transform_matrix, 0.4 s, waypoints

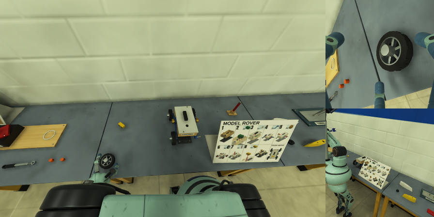R 209 528 78, 83 22 -51, -50 -13 -86, 113, tips 0 -65 147, 55 32 147, -56 32 147. Base. Camera 43 205 767, 62 -4 -78, -7 -100 0
matrix: 0.252 -0.498 0.830 0.209 -0.968 -0.129 0.216 0.528 0.000 -0.858 -0.514 0.078; gripper: 0.113; thumb: 0.000 -0.065 0.147; index: 0.055 0.032 0.147; middle: -0.056 0.032 0.147
base: 0.000 0.000 0.000

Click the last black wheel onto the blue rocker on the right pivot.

matrix: 0.253 -0.511 0.821 0.253 -0.967 -0.129 0.218 0.546 -0.006 -0.850 -0.527 0.042; thumb: 0.000 -0.064 0.147
